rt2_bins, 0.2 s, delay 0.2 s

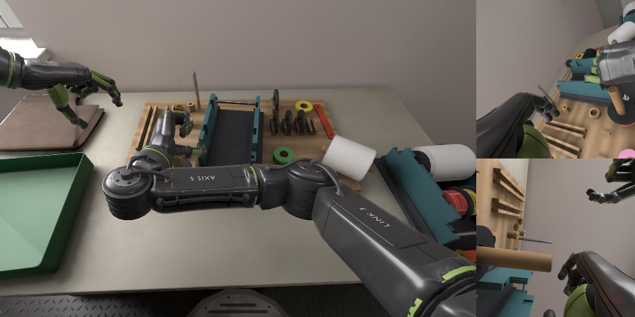R 468 97 170, 58 -67 -45, 81 53 26, 31, tips 16 15 109, 16 78 109, 6 44 74, -10 40 66, -21 39 60. L 487 306 220, 6 -19 -98, -71 69 -17, 68, tips 15 -5 124, 24 -88 125, 6 -89 126, -10 -40 66, -22 -39 60. Base. Head 0 52. Camera 97 3 546, 62 0 -78, 0 -100 0

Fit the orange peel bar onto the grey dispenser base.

0 140 107 130 147 124 108 202 129 134 126 129 122 126 127 128 129 128 128 129 128 129 128 128 128 128 128 128 128 74 128 128 128 128 128 128 128 128 128 128 128 128 128 128 128 128 128 128 128 128
